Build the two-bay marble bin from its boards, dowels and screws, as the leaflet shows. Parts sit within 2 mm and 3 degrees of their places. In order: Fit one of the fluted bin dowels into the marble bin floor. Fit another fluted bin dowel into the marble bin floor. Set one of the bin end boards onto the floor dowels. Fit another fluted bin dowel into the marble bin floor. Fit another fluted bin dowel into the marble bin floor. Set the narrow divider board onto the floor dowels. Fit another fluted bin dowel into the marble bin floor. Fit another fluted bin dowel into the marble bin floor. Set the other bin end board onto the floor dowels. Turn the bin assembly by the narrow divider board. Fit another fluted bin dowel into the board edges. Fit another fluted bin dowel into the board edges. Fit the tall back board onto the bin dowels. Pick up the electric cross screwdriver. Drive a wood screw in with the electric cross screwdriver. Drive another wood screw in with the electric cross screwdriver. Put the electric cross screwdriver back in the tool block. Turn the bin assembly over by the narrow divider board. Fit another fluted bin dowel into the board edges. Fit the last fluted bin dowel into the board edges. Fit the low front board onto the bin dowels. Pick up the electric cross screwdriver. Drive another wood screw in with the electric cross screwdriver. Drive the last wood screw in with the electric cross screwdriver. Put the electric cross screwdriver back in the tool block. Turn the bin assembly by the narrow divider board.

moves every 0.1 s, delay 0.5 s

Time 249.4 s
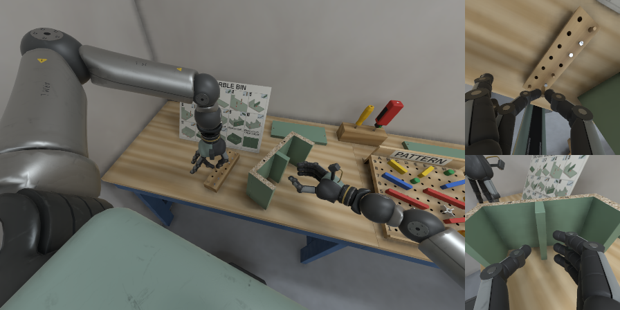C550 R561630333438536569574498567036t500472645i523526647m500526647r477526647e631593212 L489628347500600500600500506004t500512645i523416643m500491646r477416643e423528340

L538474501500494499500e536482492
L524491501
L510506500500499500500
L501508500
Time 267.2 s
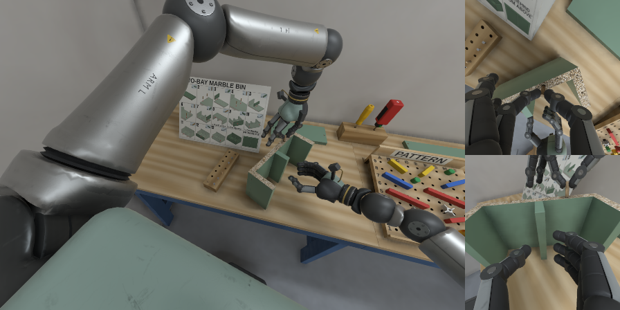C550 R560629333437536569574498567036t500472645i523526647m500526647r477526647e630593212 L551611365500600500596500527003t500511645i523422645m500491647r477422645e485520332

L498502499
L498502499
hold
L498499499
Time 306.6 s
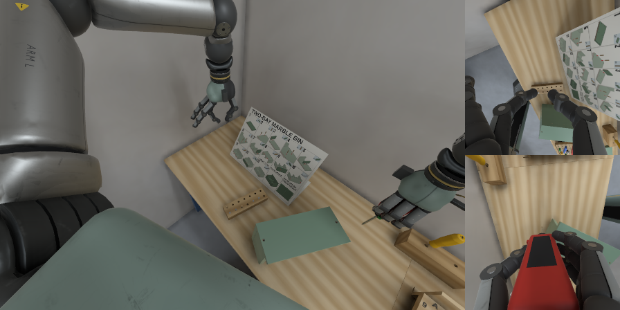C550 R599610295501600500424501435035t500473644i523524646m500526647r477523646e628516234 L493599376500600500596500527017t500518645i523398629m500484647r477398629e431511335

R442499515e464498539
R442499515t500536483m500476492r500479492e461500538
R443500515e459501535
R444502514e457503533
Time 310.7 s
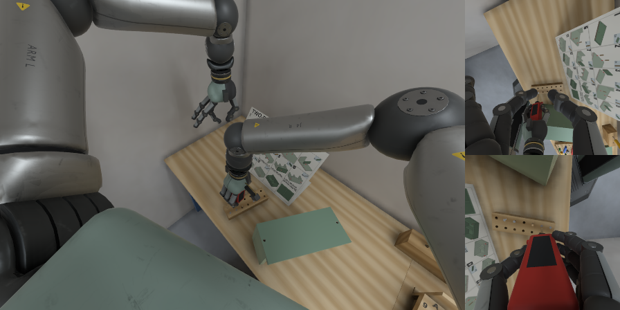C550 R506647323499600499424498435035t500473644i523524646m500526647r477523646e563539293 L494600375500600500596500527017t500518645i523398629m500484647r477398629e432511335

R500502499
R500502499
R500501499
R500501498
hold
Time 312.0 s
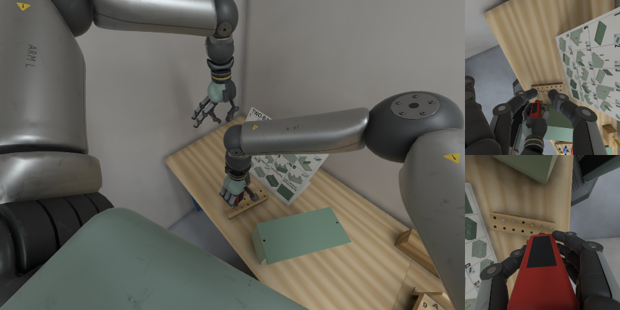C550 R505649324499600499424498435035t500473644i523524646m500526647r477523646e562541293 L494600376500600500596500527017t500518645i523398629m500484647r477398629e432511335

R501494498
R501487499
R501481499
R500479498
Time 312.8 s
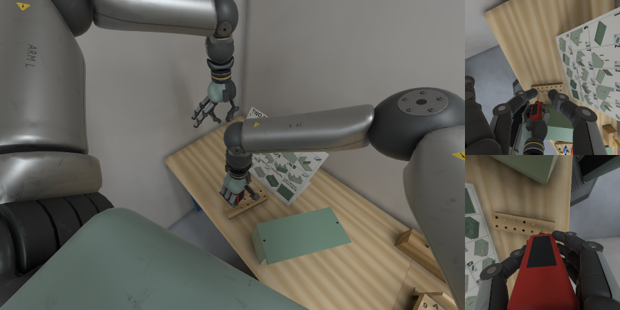C550 R505645324499600499424498435035t500473644i523524646m500526647r477523646e563538293 L494600375500600500596500527017t500518645i523398629m500484647r477398629e432511335

R503468493
R508460485
R513454476
R517453469
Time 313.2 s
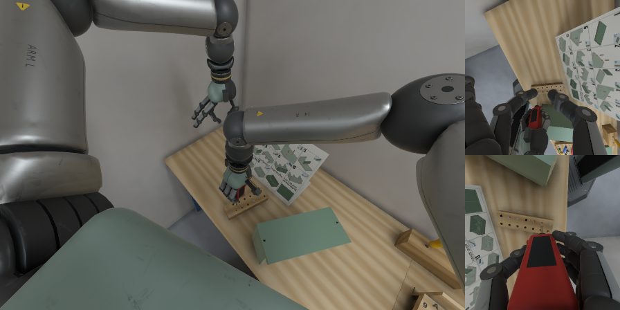C550 R506637324499600499424499435035t500473644i523524646m500526647r477523646e564533292 L494599376500600500596500527017t500518645i523398629m500484647r477398629e432511335

R519455465t500535484i500477491m500476491e524464479
R520459463499500500500e523460474
R520461462e524468474
R521463460e528477474
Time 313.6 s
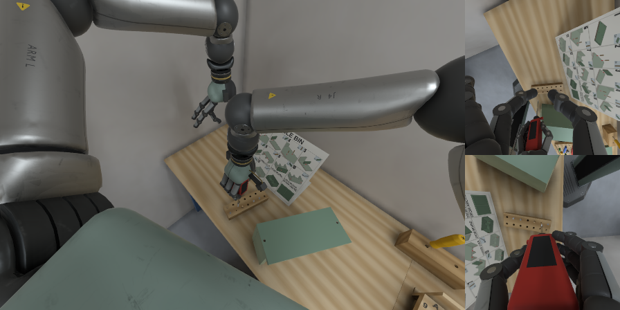C551 R508621318499600499424499435035t500473644i523524646m500526647r477523646e571523288 L494600375500600500596500527017t500518645i523398629m500484647r477398629e432511335

R522467459e530482474
R521483461e527491480
R517500466e521500488
R510511478
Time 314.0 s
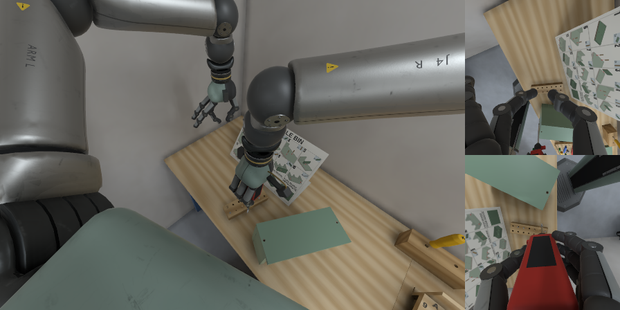C550 R515605305499600499424499435035t500473644i523524646m500526646r477523646e579511280 L493599376500600500596500527017t500518645i523398629m500484647r477398629e432511335

R503513492 L500499499
R500509498
hold
hold
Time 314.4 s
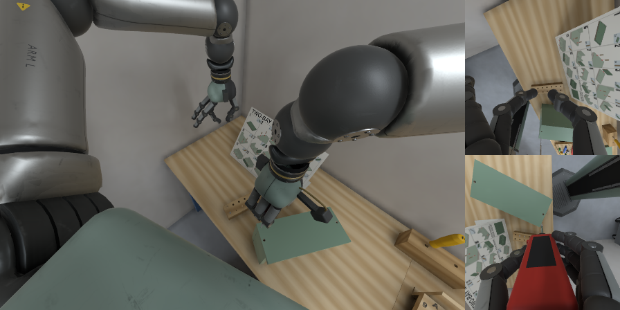C550 R524596287499600499424498435035t500473644i523524646m500526646r477523646e593504269 L493599376500600500596500527017t500518645i523398629m500484647r477398629e432511335

hold
hold
hold
R501502498
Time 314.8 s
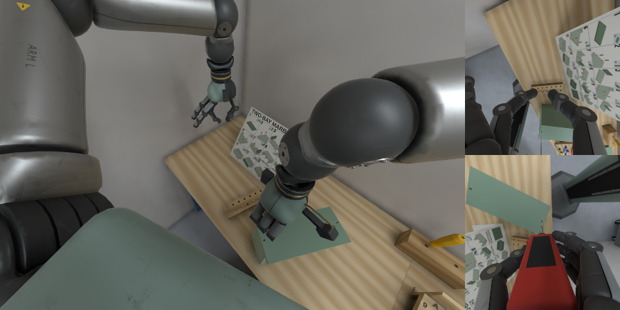C550 R525600285499600498424498435035t500473644i523524646m500526646r477523646e594506270 L493599376500600500596500527017t500518645i523398629m500484647r477398629e432511335

R501506497
R502507496
R502506495
R502504496501500500500
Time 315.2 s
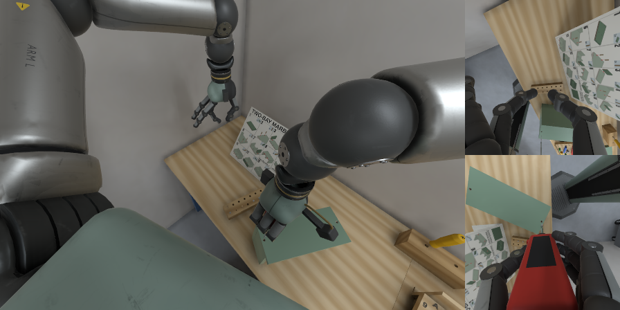C550 R525600285499600498424498435035t500473644i523524646m500526646r477523646e594506270 L493599376500600500596500527017t500518645i523398629m500484647r477398629e432511335

R501502497
hold
R500499498
hold
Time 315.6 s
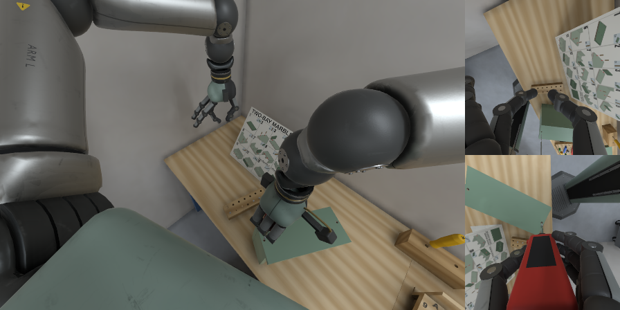C550 R525603284499600498424498435035t500473644i523524646m500526646r477523646e594508271 L493599376500600500596500527017t500518645i523398629m500484647r477398629e432511335

hold
hold
hold
R500499498
hold
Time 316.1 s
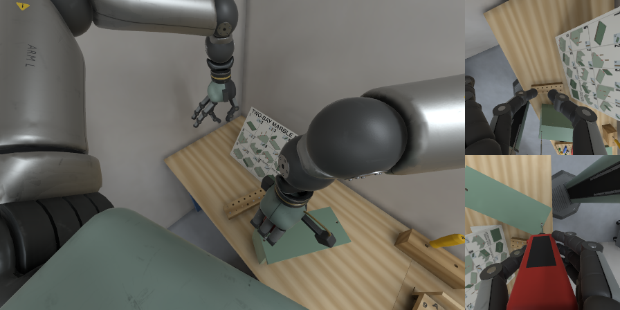C550 R525604284499600499424498435035t500473644i523524646m500526646r477523646e594508271 L493599376500600500596500527017t500518645i523398629m500484647r477398629e432511335

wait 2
R501500498
R501502498
R501503499
R500503499
R500503498
R500503498
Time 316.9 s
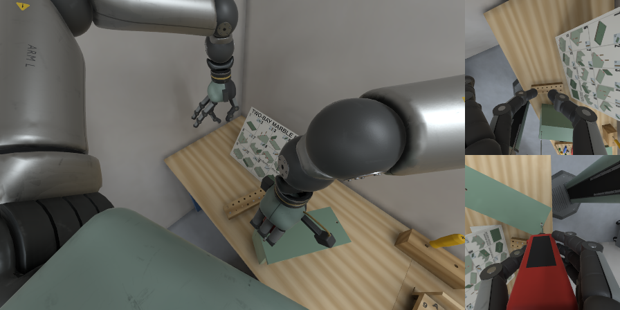C550 R525605284499600499424499435035t500473644i523524646m500526646r477523646e594509272 L493599376500600500596500527017t500518645i523398629m500484647r477398629e432511335

R501504498
R501504498
R501504498
R500503498
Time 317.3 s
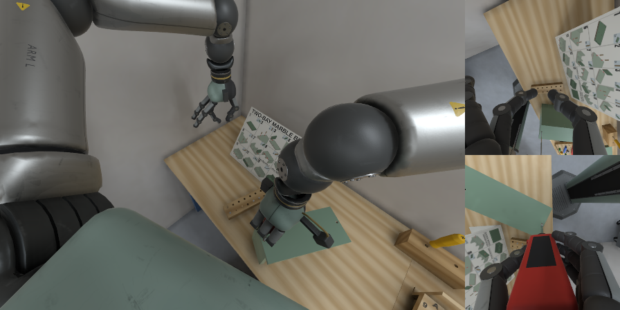C550 R525607284499600499424499435035t500473644i523524646m500526646r477523646e594510272 L493599376500600500596500527017t500518645i523398629m500484647r477398629e432511335

R500503499
R500503499
R500503498
R500504498
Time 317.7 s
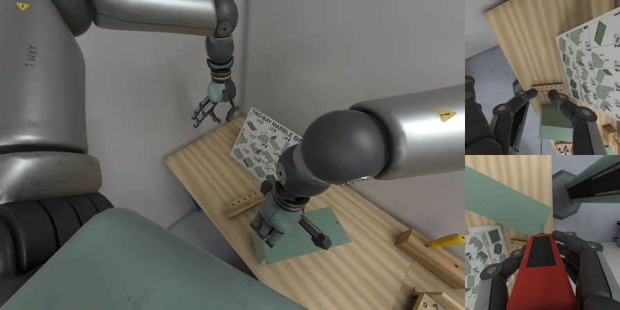C550 R526609284499600499424499435035t500473644i523524646m500526646r477523646e594511274 L493599376500600500596500527017t500518645i523398629m500484647r477398629e432511335

R501504498
R501498498
hold
hold
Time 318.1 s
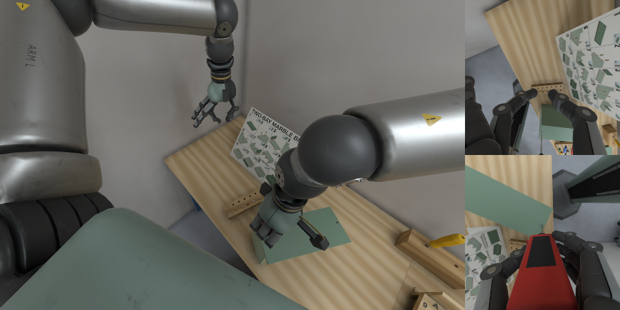C550 R525611284499600499424499435035t500473644i523524646m500526646r477523646e594513275 L493599376500600500596500527017t500518645i523398629m500484647r477398629e432511335

hold
hold
hold
R501500498
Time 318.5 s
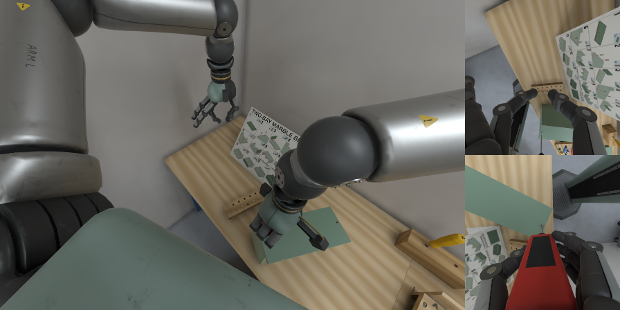C550 R525611284499600499424499435035t500473644i523523646m500526646r477522646e594513275 L493599376500600500596500527017t500518645i523398629m500484647r477398629e432511335

R501503498
R500505498
R501506498
R501507498
R501508498
Rt500538481i500480493m500479493r500480493
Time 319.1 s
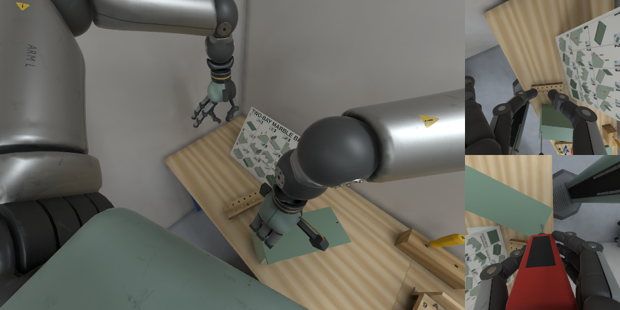C550 R526611284499600499424499435035t500473644i523523646m500526646r477522646e594513275 L493599376500600500596500527017t500518645i523398629m500484647r477398629e432511335

hold
hold
hold
R502507498
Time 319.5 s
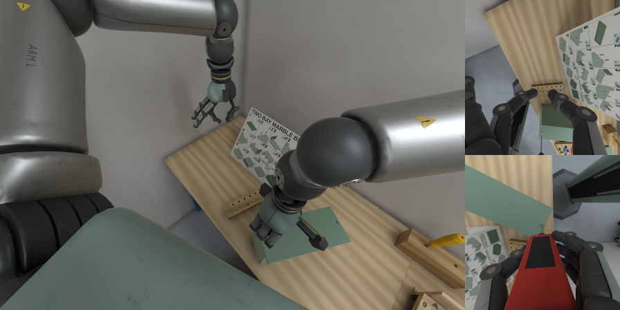C550 R525612285499600500424499435035t500473644i523523646m500525646r477522646e594513275 L493599376500600500596500527017t500518645i523398629m500484647r477398629e432511336

R502508498
hold
hold
R501507498
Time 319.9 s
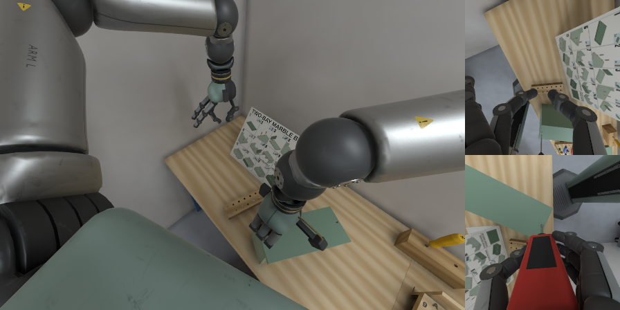C550 R525612285499600500424499434035t500473644i523524646m500526646r477523646e594513275 L493599376500600500596500527017t500518645i523398629m500484647r477398629e432511335

hold
hold
hold
hold
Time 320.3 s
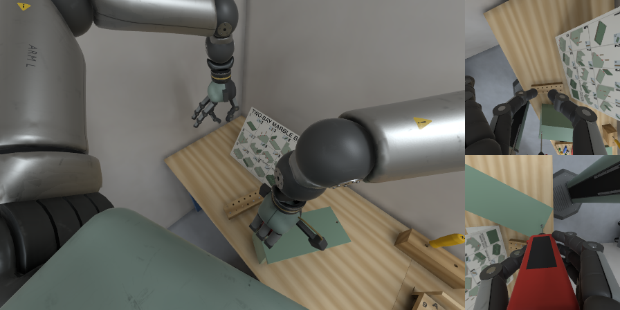C550 R526612285499600500425499434035t500473644i523524646m500526646r477523646e594514276 L493599376500600500596500527017t500518645i523398629m500484647r477398629e432511335

hold
R501506497
R501507497
R501507498
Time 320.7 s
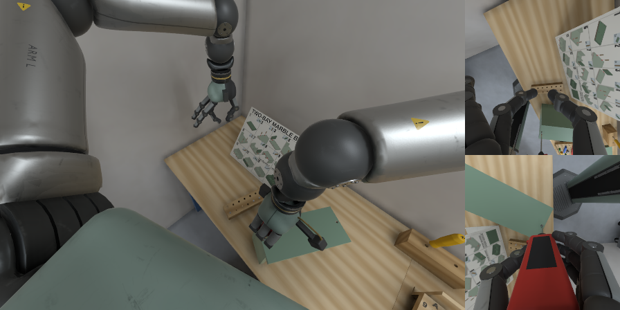C550 R525613285499600500425499434035t500473644i523524646m500526646r477523646e594514276 L493599376500600500596500527017t500518645i523398629m500484647r477398629e432511335

R502508498
hold
hold
hold
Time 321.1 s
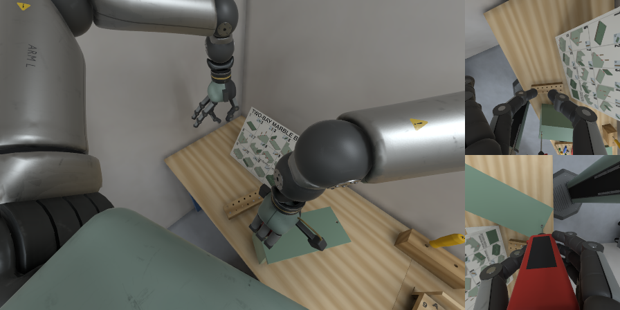C550 R525613284499600500425499434035t500473644i523524646m500526646r477523646e593514276 L493599376500600500596500527017t500518645i523398629m500484647r477398629e432511335

R501508498
hold
hold
hold
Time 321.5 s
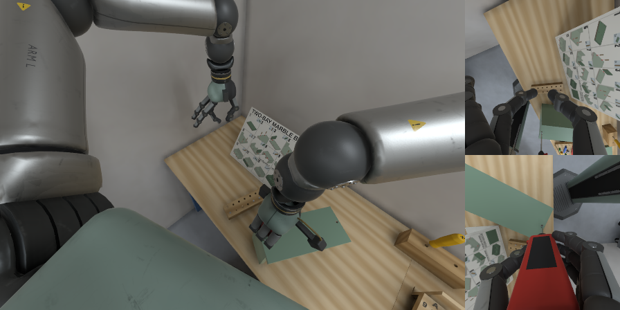C550 R525613285499600500425499434035t500473644i523524646m500526646r477523646e594514276 L493599376500600500596500527017t500518645i523398629m500484647r477398629e432511336

R501508497
hold
hold
R502508498
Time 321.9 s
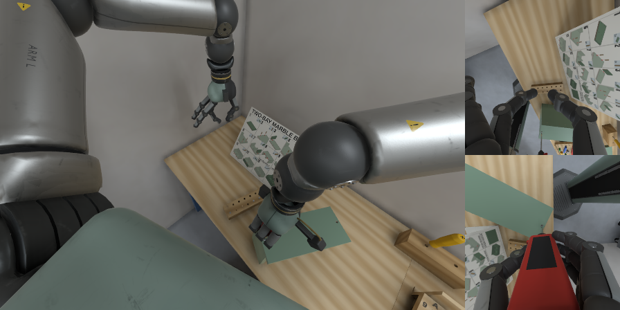C550 R525614285499600500425499434035t500473644i523524646m500526646r477523646e593515276 L493599376500600500596500527017t500518645i523398629m500484647r477398629e432511335

hold
hold
hold
R501508498
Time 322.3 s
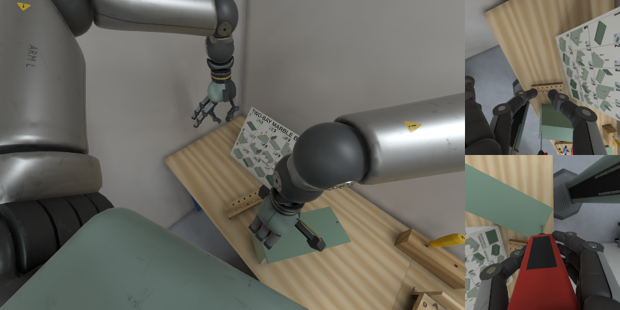C550 R525614285499600500425499434035t500473644i523524646m500526646r477523646e593515276 L493599376500600500596500527017t500518645i523398629m500484647r477398629e432511335

hold
hold
hold
R502508498
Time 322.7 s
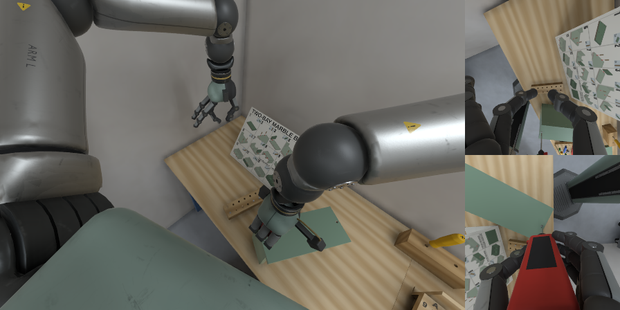C550 R525614285499600500425499434035t500474644i523524646m500526646r477523646e593515276 L493599376500600500596500527017t500518645i523398629m500484647r477398629e432511335

hold
R501508497
hold
R501508498
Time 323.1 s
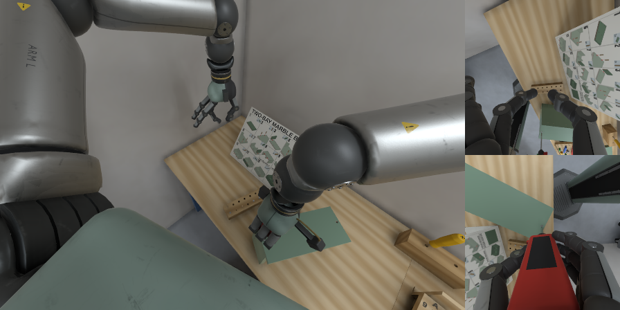C550 R525614285499600500425499434035t500474644i523524646m500526646r477523646e593515277 L493599376500600500596500527017t500518645i523398629m500484647r477398629e432511335

hold
R502508498
hold
hold
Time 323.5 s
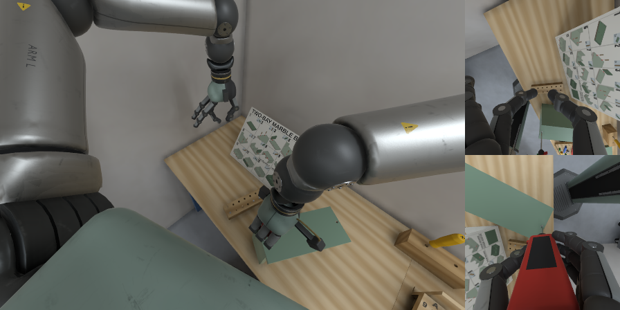C550 R525615285499600500425499434035t500474644i523524646m500526646r477523646e593515277 L493599376500600500596500527017t500518645i523398629m500484647r477398629e432511335

R501508497
hold
hold
hold
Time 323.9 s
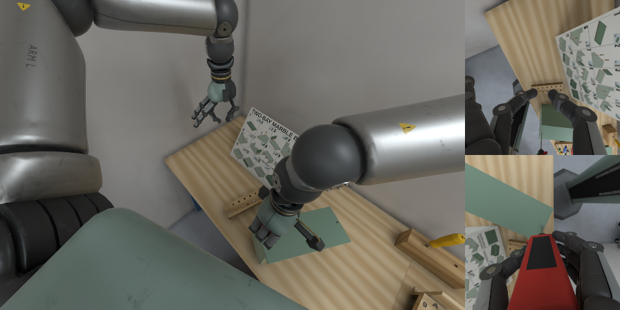C550 R525615285499600500425499434035t500474644i523524646m500526646r477523646e593515277 L493599376500600500596500527017t500518645i523398629m500484647r477398629e432511335

hold
R502508498
hold
hold
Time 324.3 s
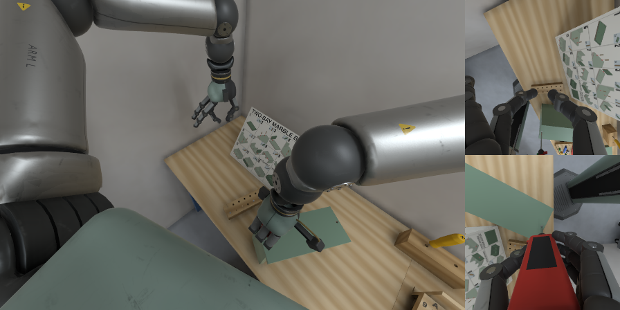C550 R525615285499600500425499434035t500474644i523524646m500526646r477523646e593516277 L493599376500600500596500527017t500518645i523398629m500484647r477398629e432511335

hold
hold
hold
hold
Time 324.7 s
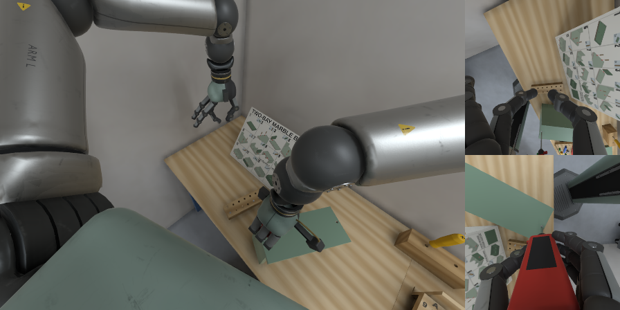C550 R525615285499600500426499433035t500474644i523524646m500526646r477523646e593516277 L494599376500600500596500527017t500518645i523398629m500484647r477398629e432511336

R501493498
R502479501
R503471514
R505474529
R506491541500501500500
R506510548e492508510
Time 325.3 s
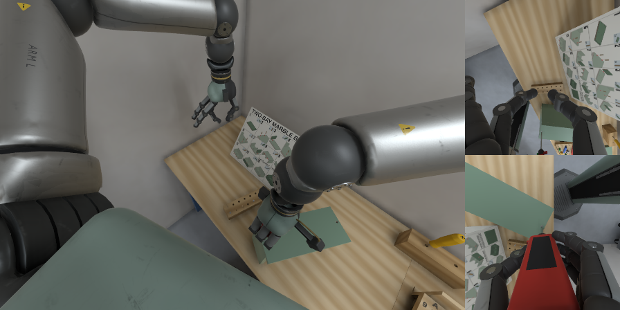C550 R526614284499600499425499434035t500474644i523524646m500526646r477523646e593515276 L493599376500600500596500527017t500518645i523398629m500484647r477398629e432511335

R507522550500501500500e489514514
R507526549e487518516
R506529546e486521517
R506530543e484522517
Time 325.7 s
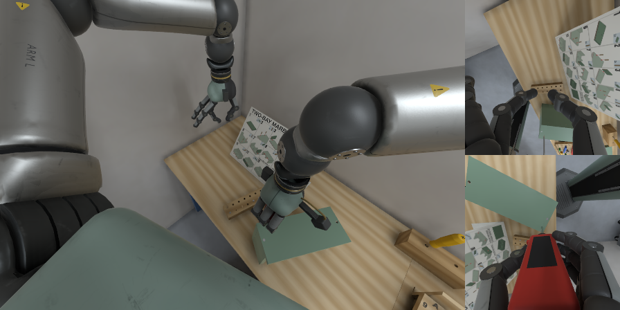C550 R527606296499600499424498435035t500474644i523524646m500527646r477523646e594511274 L493599376500600500596500527017t500518645i523398629m500484647r477398629e432511335

R506534541501501500500e483525517
R505536537e481527517
R504538529e483528515
R502538520501500501500e486527512
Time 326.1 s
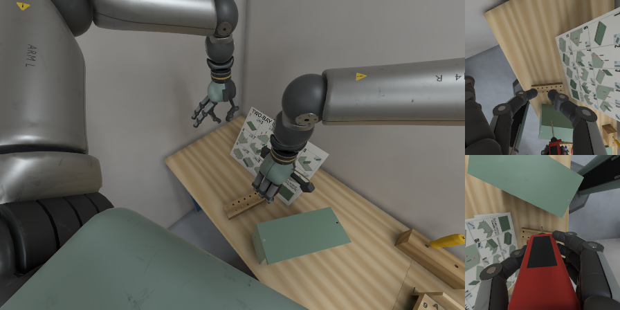C551 R530617317499600498424498436035t500474644i523524646m500526646r477523646e589518280 L493599376500600500596500527017t500518645i523398629m500484647r477398629e432511334

R501530510
R500519502
R500509498
hold
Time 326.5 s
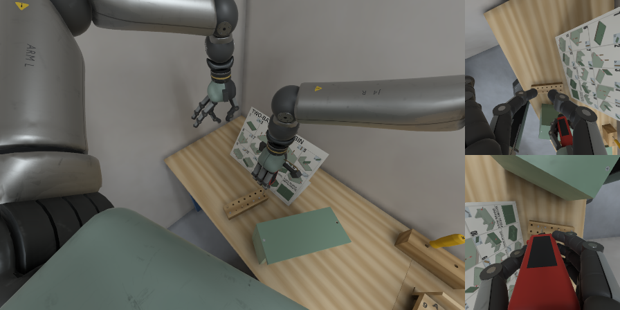C550 R533633334499600498423498436035t500474644i523524646m500526646r477523646e581530287 L493599375500600500596500527017t500518645i523398629m500484647r477398629e432511335

R500498498
hold
hold
hold
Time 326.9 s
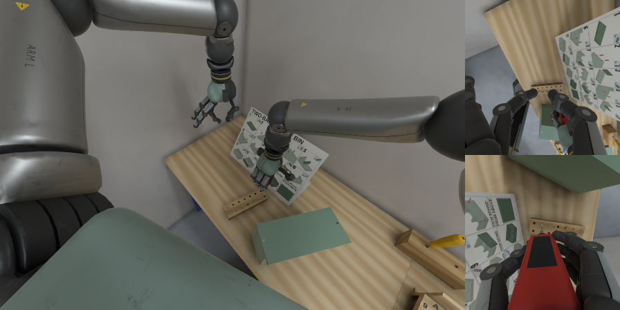C550 R533643337498600498423497436035t500474644i523524646m500527646r477523646e579536289 L493599375500600500596500527017t500518645i523398629m500484647r477398629e432511335

R500501498
R499504498
R499506498500500499500
R499505499
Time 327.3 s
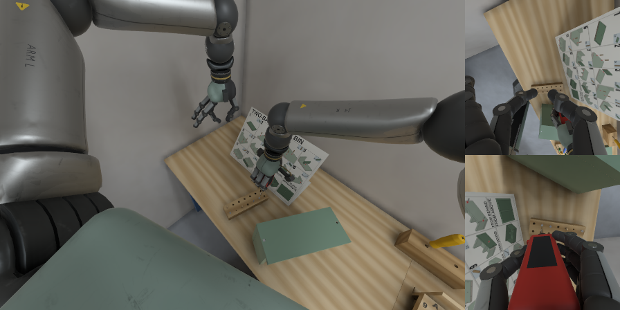C550 R533643337498600498423497436035t500474644i523524646m500527646r477523646e579536289 L493599375500600500596500527017t500518645i523398629m500484647r477398629e432511335

R499504499
R500503499
R500502498
R500501498
hold
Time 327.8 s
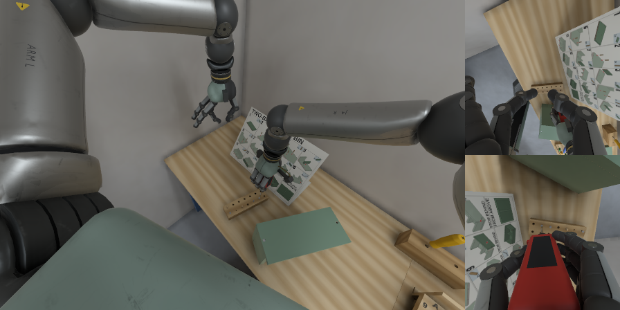C550 R533645337499600498423498436035t500474644i523524646m500527646r477523646e578538290 L493599375500600500596500527017t500518645i523398629m500484647r477398629e432511335

hold
hold
R501499499
R501500499
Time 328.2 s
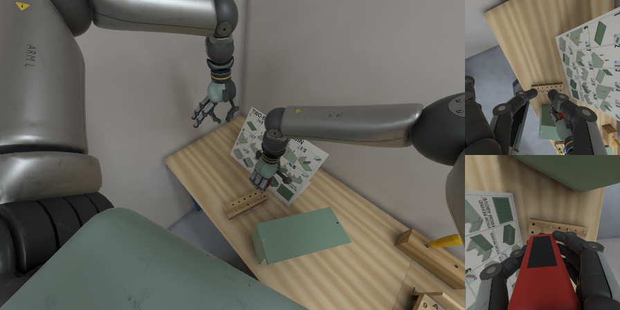C550 R533647337499600498423498436035t500474644i523524646m500527646r477523646e578539290 L493599375500600500596500527017t500518645i523398629m500484647r477398629e432511335

R500502499
R499502499
R500502499
R501502499
hold
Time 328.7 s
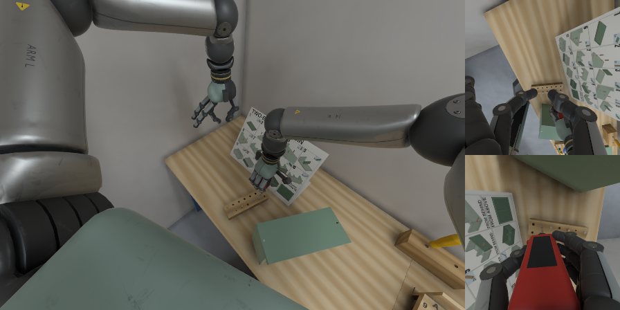C550 R533648337499600498423498436035t500474644i523524646m500527646r477523646e577539290 L493599375500600500596500527017t500518645i523398629m500484647r477398629e432511335

R501501498
hold
hold
hold
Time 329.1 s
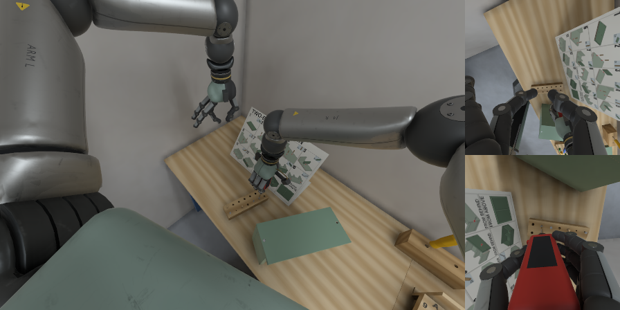C550 R532649337499600498423498436035t500474644i523524646m500527646r477523646e577541291 L493599375500600500596500527017t500518645i523398629m500484647r477398629e432511335

hold
hold
hold
hold
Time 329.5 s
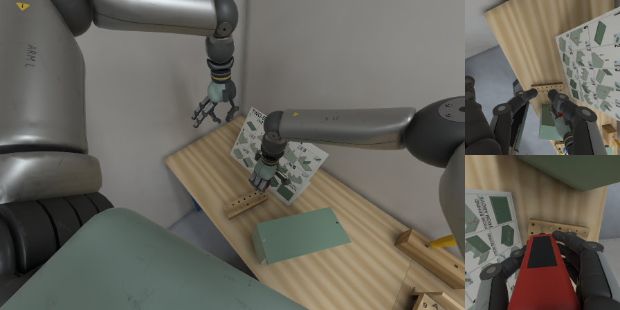C550 R533650337499600498423498436035t500474644i523524646m500527646r477523646e577541291 L493599376500600500596500527017t500518645i523398629m500484647r477398629e432511335

hold
R500498498
R500494498
R501487499
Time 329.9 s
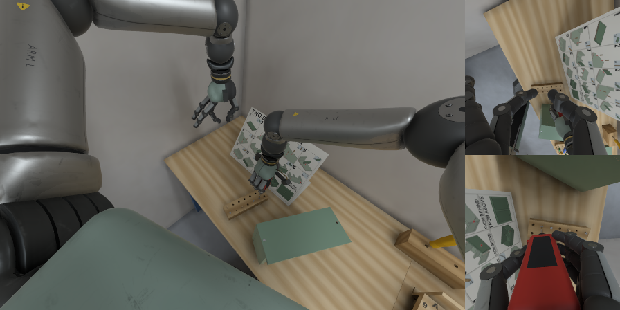C550 R533650337499600498423498436035t500474644i523524646m500527646r477523646e577541291 L493599376500600500596500527017t500518645i523398629m500484647r477398629e432511335

R501481499
R500479498
R500479498
R500479499
